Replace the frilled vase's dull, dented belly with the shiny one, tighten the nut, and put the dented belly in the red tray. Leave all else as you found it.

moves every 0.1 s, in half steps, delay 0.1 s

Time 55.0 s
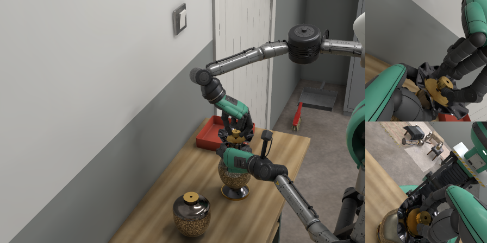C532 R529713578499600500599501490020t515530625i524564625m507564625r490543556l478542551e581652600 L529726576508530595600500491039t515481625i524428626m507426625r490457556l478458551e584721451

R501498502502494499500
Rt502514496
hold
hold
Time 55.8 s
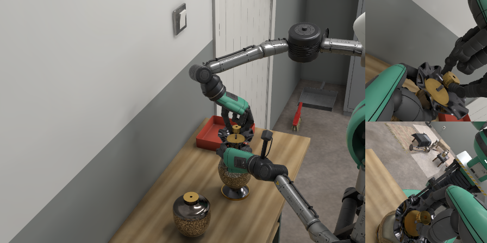C532 R529708578500600500600500495020t516530624i524565625m507564625r490543556l478542551e581650599 L529726576508530595600500491039t515481625i524428626m507426625r490457556l478458551e584721451

R531450532500546500500e537470564
R541478542499560498500e553490583
R545498549499568498500e566502590
R547504550499570498500e574502587
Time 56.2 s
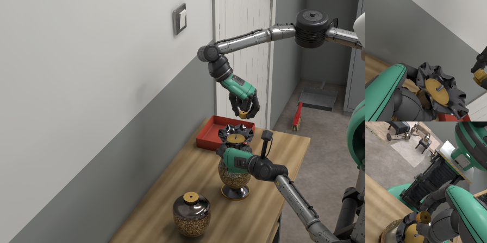C532 R536700585500600500592500461020t516530624i524565625m507564625r490543556l478542551e588644611 L529726576508530595600500491039t515481625i524428626m507426625r490457556l478458551e584721451

R547504547500570497500e581498580 Lt499471491
R547504547500570497500
R546508546499570498500 L502492499
R542514544500570500500 L500470500
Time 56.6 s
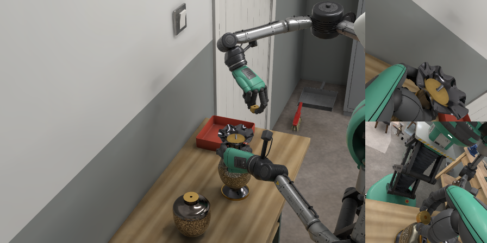C532 R546701594500600500563500422020t516530624i524565625m507564625r490543556l478542551e604645628 L529726576508530595600500491039t515481624i524428626m507426625r490457556l478458551e584721451

R538528539500568500500e593510549 L500438500
R536538536499568498500e590508538 L499412498t503471492
R531554529499570498500 L492410486501502502500
R526566526500570500500 L478418469503506500500
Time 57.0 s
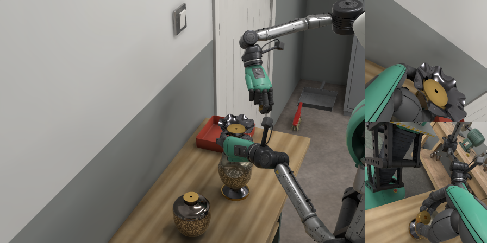C532 R554708602500600500518500402020t516530624i524565625m507564625r490543556l478542551e623647638 L529713576508531595600500492039t512481624i523429625m507426625r490457556l478458551e580720451

R520586520500568500500 L458450446503512500500t505471492
R512596513500564500500 L445474429504516499500
R506606508500560500500e539526506 L437492417504516499500
R502608503500556500500e522522503 L436496416504516499500e438394404
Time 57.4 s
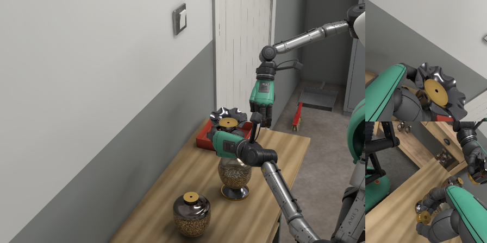C532 R557726606501600500471500404020t516530624i524565625m507564625r490543556l478542551e638652642 L520705565516529594599500483039t513481624i523429626m507426625r490457556l478458551e569710439

R501598502501548502500 L442498424504514499500e443386418
R500584500501540502500 L450496435504512499500e452384438
R502578499501536502500 L460500442503512498500e455384456
R500566500500530500500t502513496i498494498 L464500447503510498500
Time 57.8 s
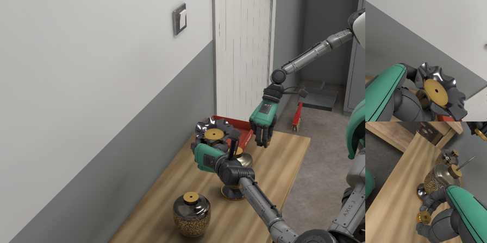C532 R558745606500600500441500419020t516530624i524565625m507564625r490543556l478542551e641657642 L509704550525526593597500474039t513481624i523429626m507426625r490457556l478458551e558689423

R500556497500524500500 L463502450502506499500
R499548498501520502500 L469502454503506500500
R500548500501520502500 L473502456503506500500t505471492
R500550500500516500500 L468504446502510499500
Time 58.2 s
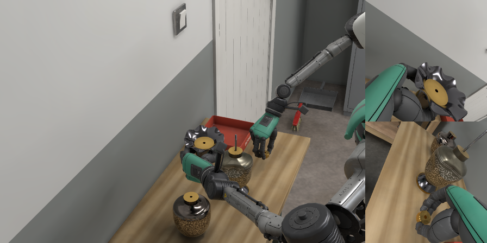C532 R557757606500600500428500431019t518531624i523566625m507564625r490543556l478542551e639660642 L502705539530524592595500470039t513481624i523429626m507426625r490457556l478458551e551668419

R500556500500510500500 L459508431502512499500
R500550500 L450510415503514498500
R500536500501502502500t499512496 L448514409503514498500
R500518500 L450514408503514498500
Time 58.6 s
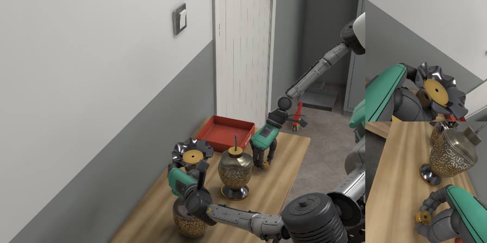C532 R558767606500600500424500435019t518531624i523566625m507564625r490543556l478542551e636665641 L493706524537522590592500462039t515481624i523429626m507426625r490457556l478458551e550661417

L453516408504512499500
L453516413504512499500
R500500500 L456514416504512499500
L462512428503510498500
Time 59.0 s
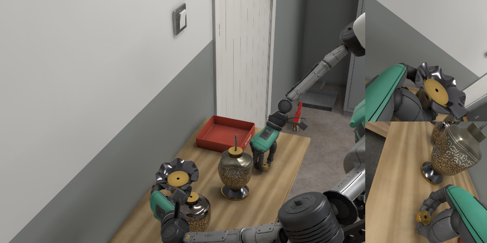C532 R558769606500600500424500435020t517530624i523565625m507564625r490543556l478542551e636666640 L484710505545519587589500454039t515481624i523429626m507426625r490457556l478458551e549661419

L473510446503506498500
L485504469
hold
hold
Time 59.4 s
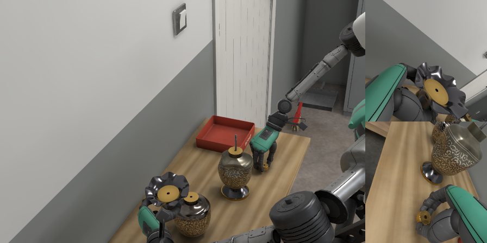C532 R557769606500600500424500435020t517530624i523565625m507564625r490543556l478542551e636667640 L479711495549517586587500450039t515481624i523429626m507426625r490457556l478458551e546663423

hold
hold
R500498500500504500500t499509498i500496499m500496499e493492500
R500498500500510500500t500503500i500499500m500499500
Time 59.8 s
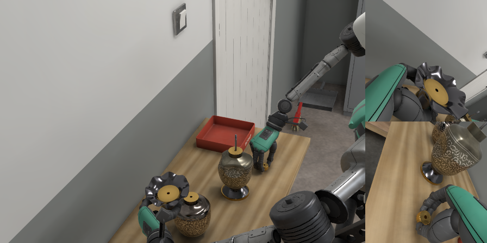C532 R557769606500600500423500436020t517530624i523565625m507564625r490543556l478542551e636667640 L479711495549517586587500451039t515481624i523429626m507426625r490457556l478458551e546663423

R502498499500512500500t500499500i500501500m500501500
R503498500500512500500t500499500i499502500m500501500
R501496502500514500500t500498500i499502500m500502500e498490501
R500492500500514500500t500498500i500502500m500502500
